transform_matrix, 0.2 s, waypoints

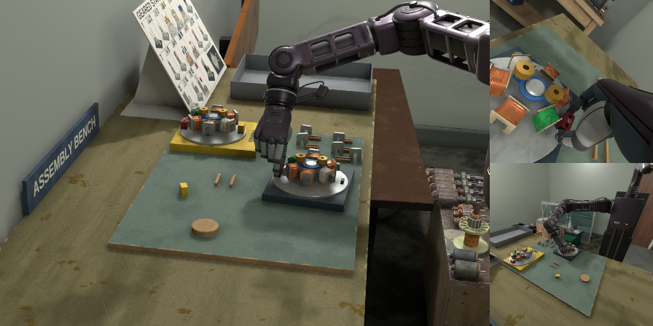R 481 -277 50, -2 1 -100, 4 100 1, 15, tips 13 20 104, 13 58 105, 6 37 53, -8 36 47, -18 35 43. Base. Camera 245 1136 734, 19 -88 -43, -97 -22 3
matrix: -0.999 0.044 -0.023 0.481 0.043 0.999 0.012 -0.277 0.024 0.011 -1.000 0.050; gripper: 0.015; thumb: 0.013 0.020 0.104; index: 0.013 0.058 0.105; middle: 0.006 0.037 0.053; ring: -0.008 0.036 0.047; little: -0.018 0.035 0.043
base: 0.000 0.000 0.000

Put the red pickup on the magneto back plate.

matrix: -0.999 0.044 -0.023 0.482 0.044 0.999 0.013 -0.276 0.024 0.012 -1.000 0.050; gripper: 0.022; thumb: 0.013 0.016 0.104; index: 0.013 0.062 0.105; middle: 0.006 0.036 0.058; ring: -0.008 0.035 0.050; little: -0.018 0.034 0.045
